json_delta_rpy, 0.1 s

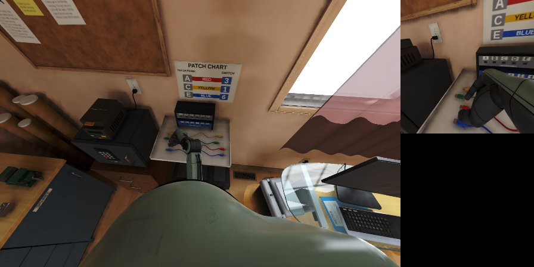R 603 38 97, 22 61 -76, 94 -34 -1, 16, tips 20 32 149, 20 80 150, 8 53 90, -14 48 80. Head -15 54. Camera 101 -19 826, 57 -16 -81, -26 -96 0

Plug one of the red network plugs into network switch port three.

{"arm": {"position": {"x": 2.4, "y": -9.2, "z": -9.3}, "rotation": {"roll": -0.3, "pitch": 0.2, "yaw": -2.2}}}
